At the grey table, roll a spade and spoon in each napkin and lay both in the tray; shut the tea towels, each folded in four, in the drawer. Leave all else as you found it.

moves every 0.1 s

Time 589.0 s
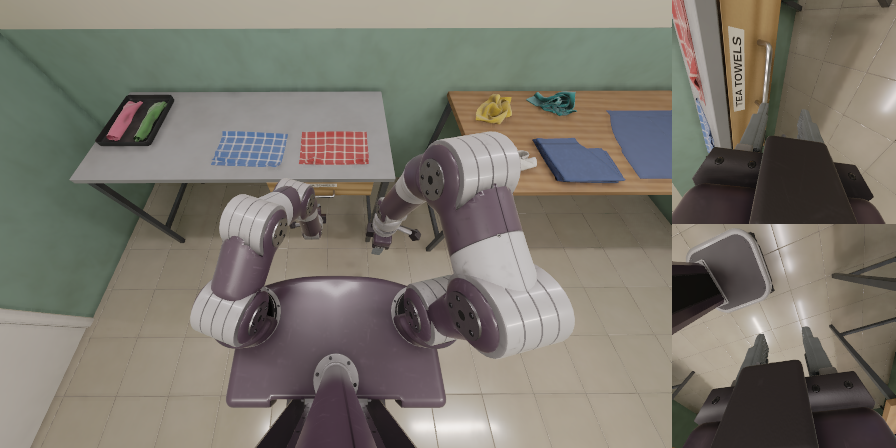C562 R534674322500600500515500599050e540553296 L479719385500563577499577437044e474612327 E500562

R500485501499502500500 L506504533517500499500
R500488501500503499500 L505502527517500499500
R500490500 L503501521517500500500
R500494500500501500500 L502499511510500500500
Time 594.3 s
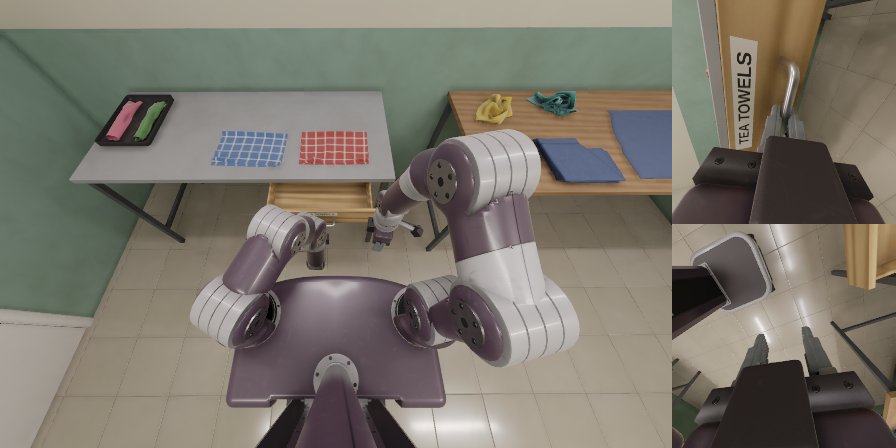C562 R534669323500600500518500598050e541549292 L481729369501542591500591458012e481635315 E500562

L499499475
L499499479
L499499486
hold
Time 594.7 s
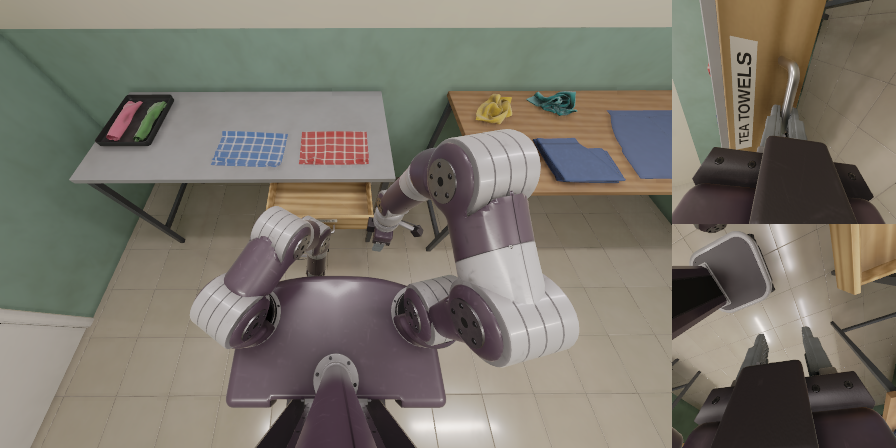C562 R534669323500600500518500598050e540549292 L481728362500542591500591458012e483635312 E500562

hold
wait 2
Re500500502 Le505500508
Re500500503 Le507501512
Re500500503 L499499495e507501510
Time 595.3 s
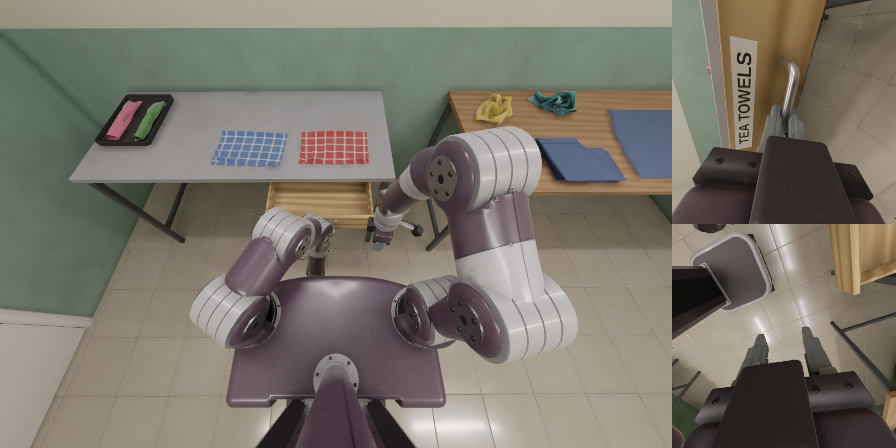C562 R534669323500600500518500598050e540549292 L481728362501542591500591458012e485635315 E500562

Re500500503 L499499493e505501505
L499499489
L499499484
L499499480
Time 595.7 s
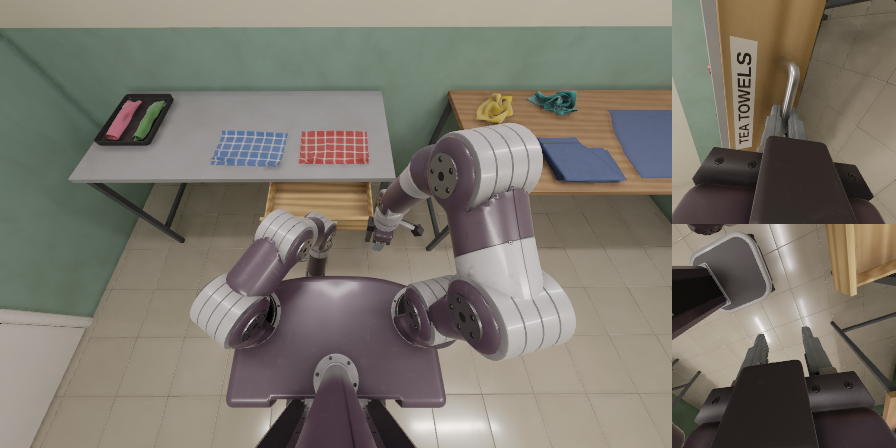C562 R534669323500600500518500598050e540548293 L481728359501542591500591458012e487635315 E500562

L499499478
L499499478
L499500477
L499500476
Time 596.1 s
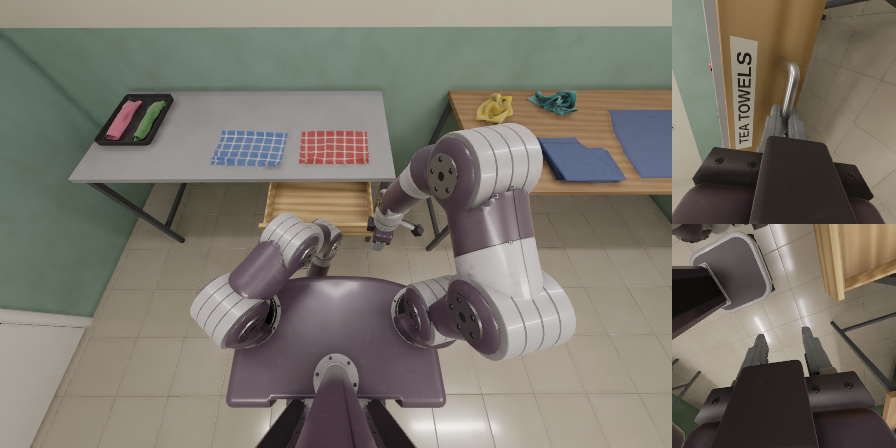C562 R534669323500600500518500598050e540548293 L481727351500542591500591458012e491636310 E500562

L499500477
L499500479
L499500483
L499500486
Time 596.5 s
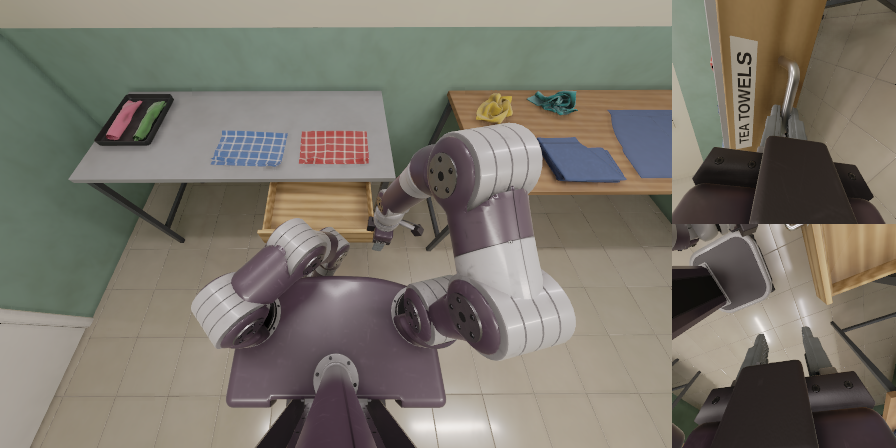C562 R534669323500600500518500598050e540548293 L481727344500542591500591458012e496637305 E500562

L499500490
Le504503503
hold
hold
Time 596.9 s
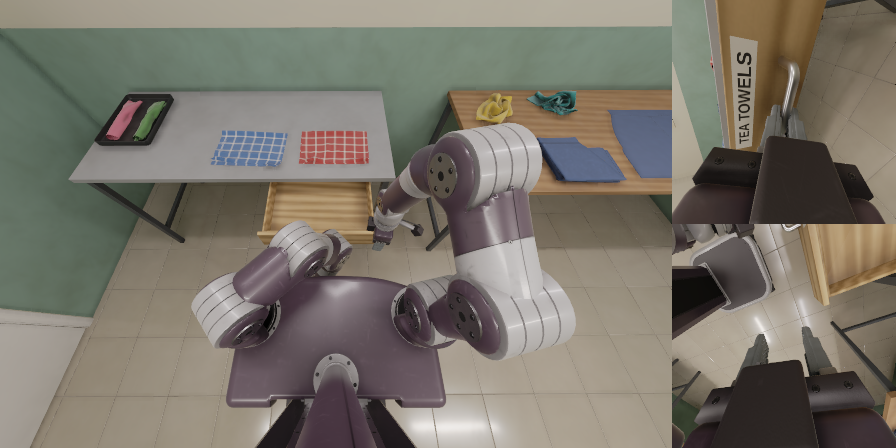C562 R534669323500600500518500598050e540548293 L481727343500542591500591458012e497638304 E500562

L499500496499501500510
L499500496499501500505
hold
hold
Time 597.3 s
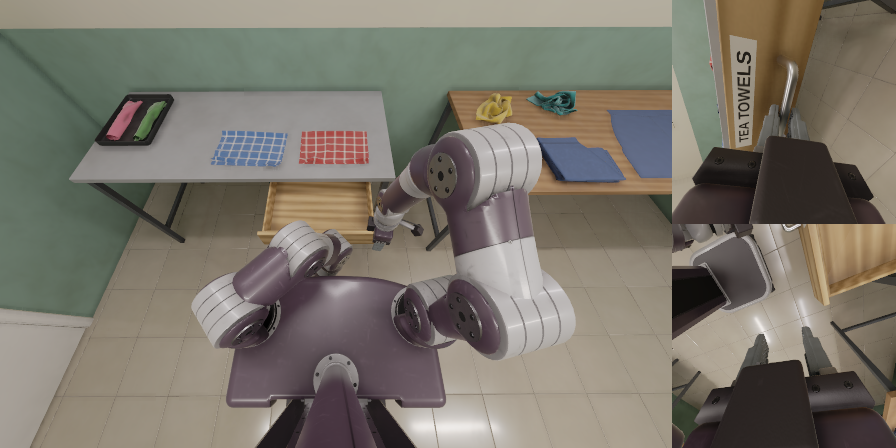C562 R534668323500600500518500598050e540548294 L481727342501542591500591458017e497638304 E500562

L499500500500501500517
hold
hold
hold
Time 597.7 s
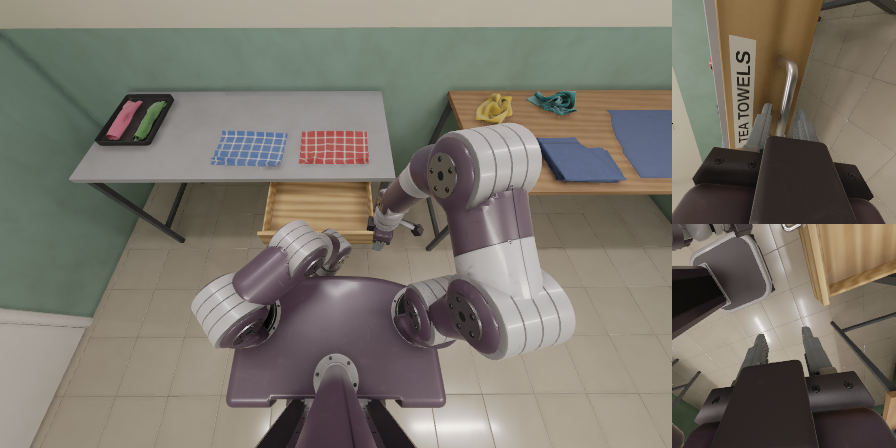C562 R534669323500600500518500598050e540548294 L481728342501542591500591458034e496638304 E500562

L500500498
L500499492496500500500
Re500500501 L500497486491500500500e513486502
L500494484489500500500
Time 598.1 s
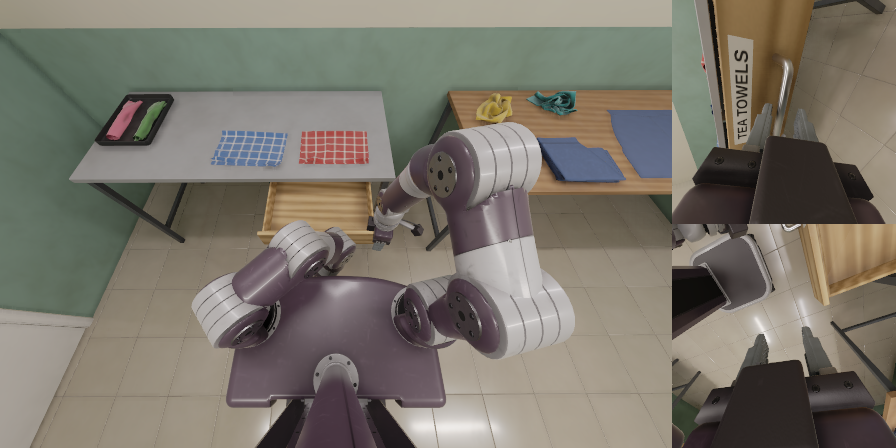C562 R534668323500600500518500598050e540548294 L481727338501550586499586450034e499635304 E500562

L500492484488500500500
R500499499500502500500 L499489489488502497500
R500499499500503500500 L498487495489505494500
R499499500500504500500 L497484498489506492500
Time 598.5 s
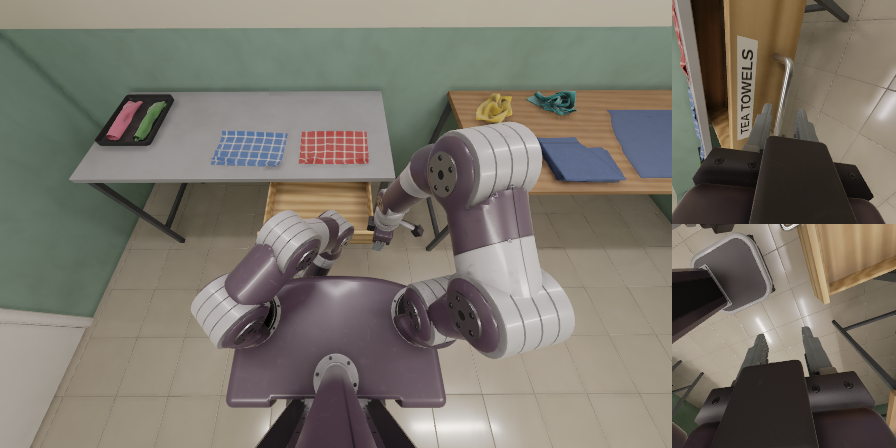C562 R534668323500600500521500598050e540548294 L480722334508564576501576435034e497624311 E500562

R498500500500504500500 L497481499489506491503
R499500499500504500500e499499503 L497478499488506491500
R500499499500504500500 L497477500488506491500
R499499500500505500500 L498477501489506497500
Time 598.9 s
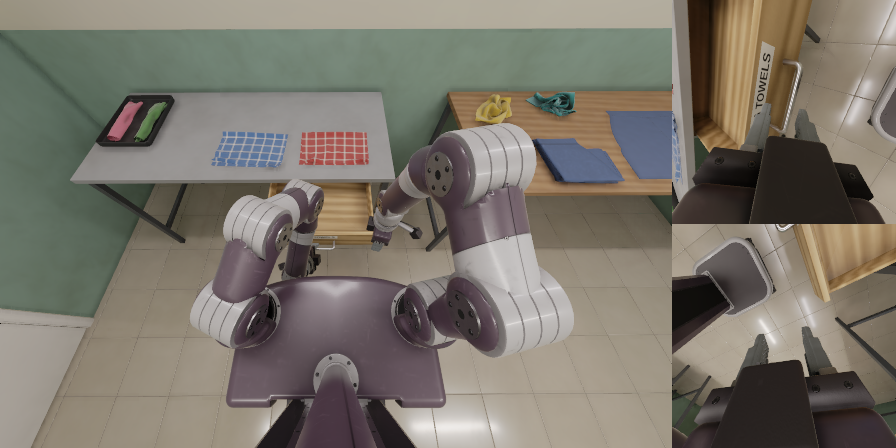C562 R534670323500600500528500596050e540549295 L479714334522575562504563422037e480611325 E500562

R498499500500506500500 L498476503490506504505
R498499502500507500500 L498475506490505507500
R497499503500508500500 L498474509489505508503
R495499503500508500500 L498476511489505509500
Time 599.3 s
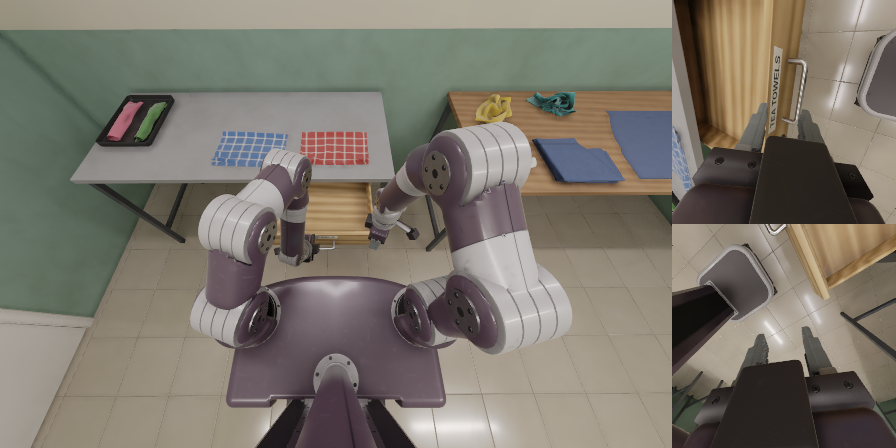C562 R533670325500600499538501592050e540549296 L479703337518586547491549414045e474589327 E500562

R494499504501508500500 L498477513490505509503
R493500505501509500500 L499478516491507508500
R492501505500511500503 L499480519493510507503
R489503506500513500500 L499481523494511506500
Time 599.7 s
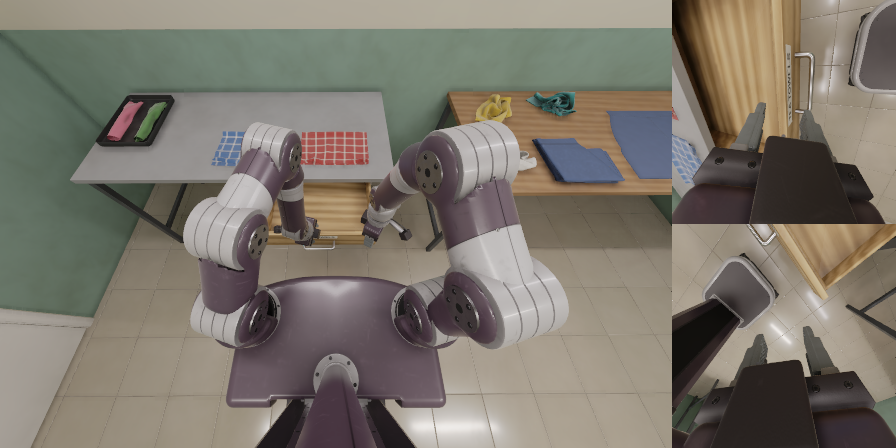C562 R529670327500600500552500585053e538550297 L478694344512593535475537410051e472573325 E500562

R487504507500513500500 L500481526494511506500
R485505507500513500500 L500483527495510507500
R484506508500513501503 L499485529495510507505
R483506509501513501500 L500488528494510506500
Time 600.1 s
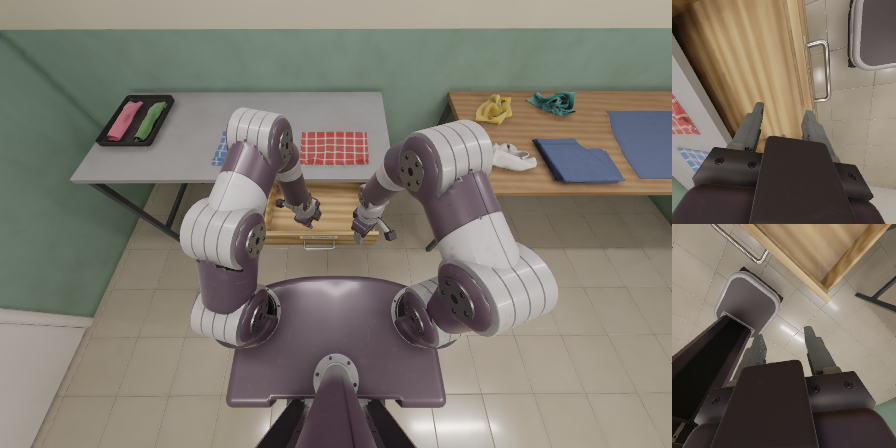C562 R523673331500600499568500573056e534553301 L478688357508597525458526413056e469565324 E500562

R482507510501513500500 L499490528494511506500
R482507511500511500500 L499493527495513505500
R481506512500509501500 L501495526496515503500
R479507515500509501500 L503496526496517503500
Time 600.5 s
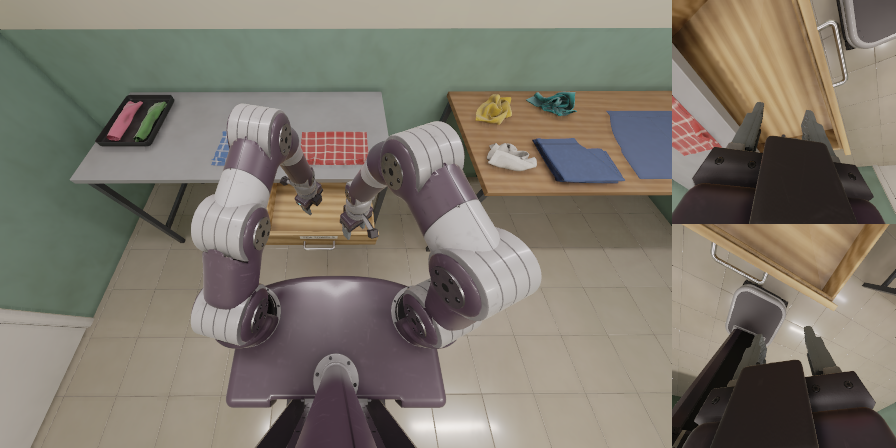C562 R515677336501600499580500561056e529558305 L479685369505599516439516423056e468566328 E500562

R476508519501510501500 L503496528496518503500
R474508521501510500500 L503496529496517503500
R473508522500509500500 L504496528496517503500
R474508521500509501500 L504497526496518503500
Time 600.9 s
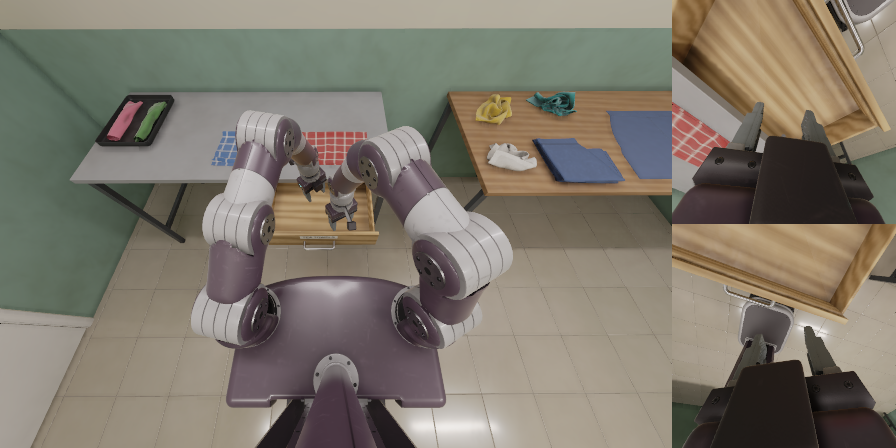C562 R503681346501600499588500548056e522565311 L480684381504600507419507441056e468572332 E500562

R476508520501510501500 L504497523496518503500
R480506517501510501500 L504498519496518503500
R485505513500509501500 L503498514496518503500
R491503507500507501500 L502499508498512502500
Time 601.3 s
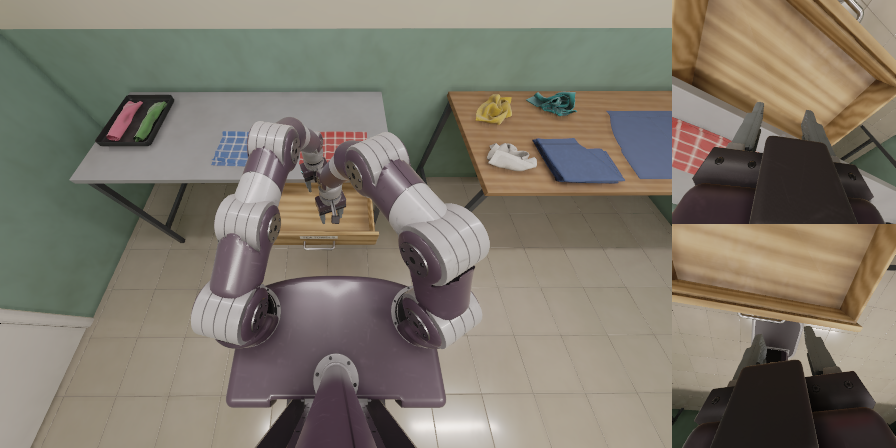C562 R495684353500600499594500535056e517571315 L482683389500600500406500465056e469581336 E500562

R496500502 L501499502500505501500
hold
hold
L500499499500499500500
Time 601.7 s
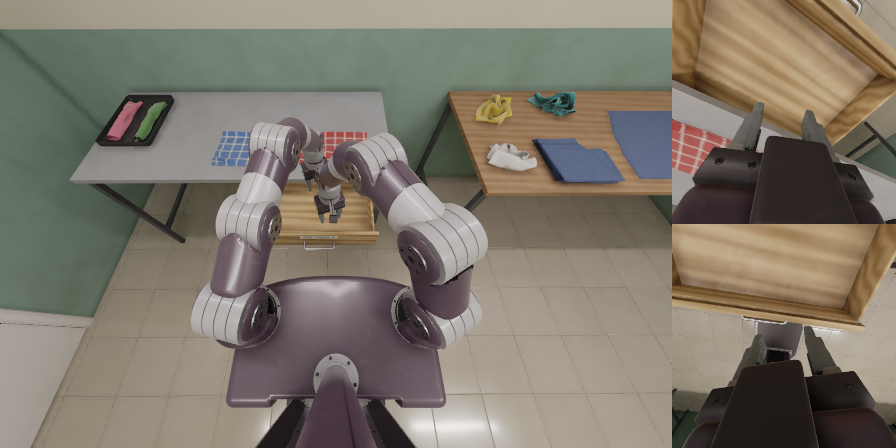C562 R495684354500600500594500534056e517572316 L482683390500600500406500467056e469582337 E500562

hold
R501500500
hold
hold
R501499499
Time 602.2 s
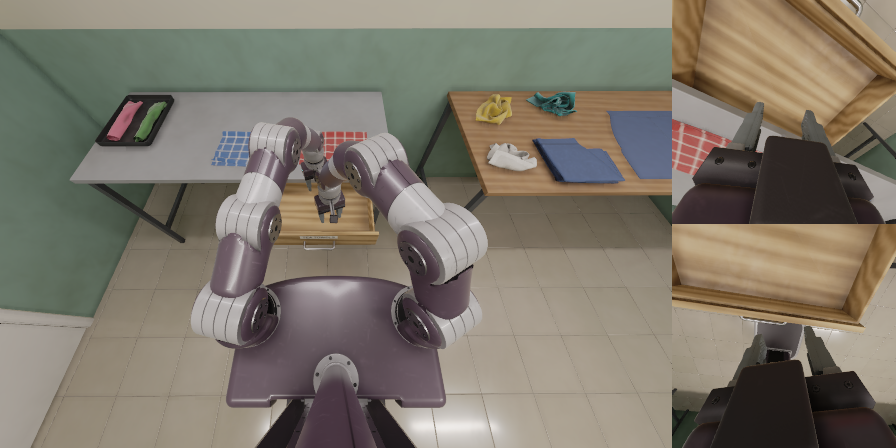C562 R495684354500600500594500534056e517572316 L482683390500600500406500466056e469582337 E500562

B503502498
B509505495
B518510490
B527515485
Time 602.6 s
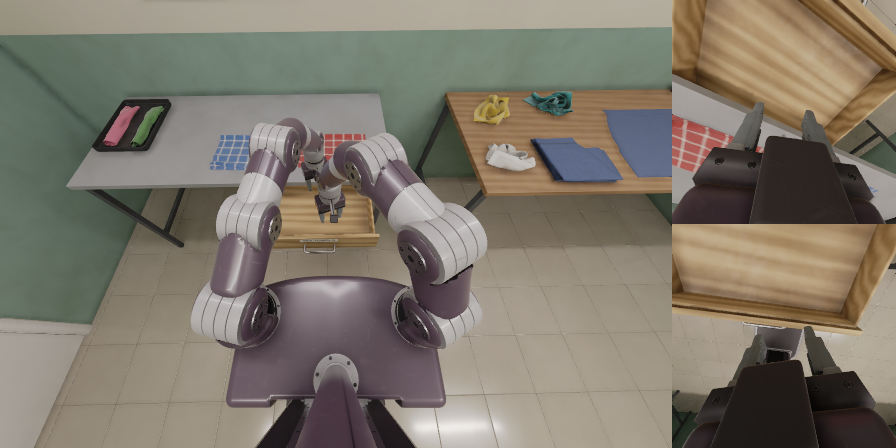C562 R495684355500600500594500534056e516572317 L481683391500600500406500466056e469582337 E500562

R498501502500500499500 B535519480
B542522476
B547525473
B552528471
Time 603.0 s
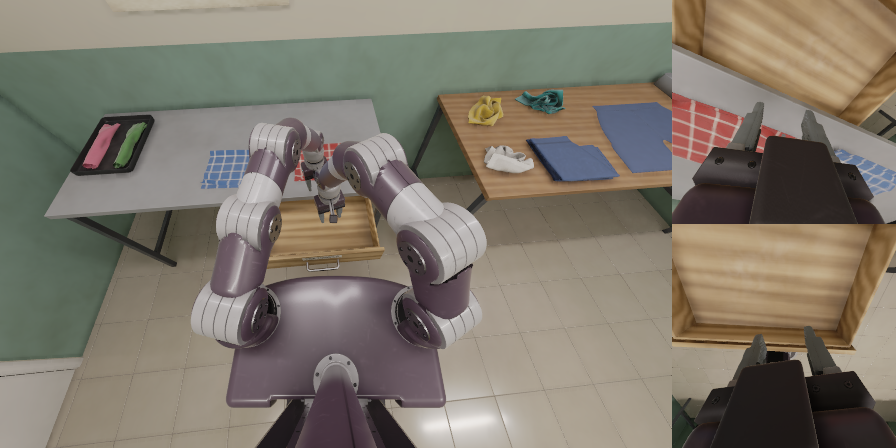C562 R495684354500600500594500534056e517572314 L482683390500600500406500466056e470582334 E500562

R500499499 B556529469
B559530467
R501499499 B560532465
B559531466
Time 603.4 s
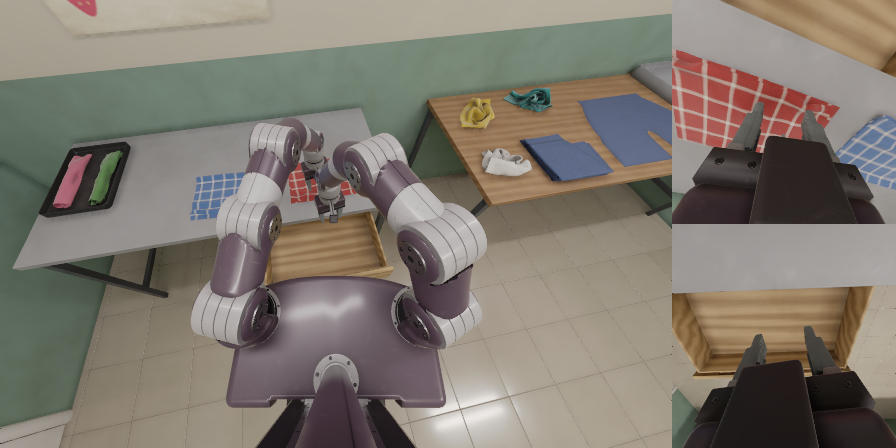C562 R495684354500600500594500534056e518572313 L482684390500600500406500466056e470582333 E500562

B557530467
B555529469
B551527471
B546525474
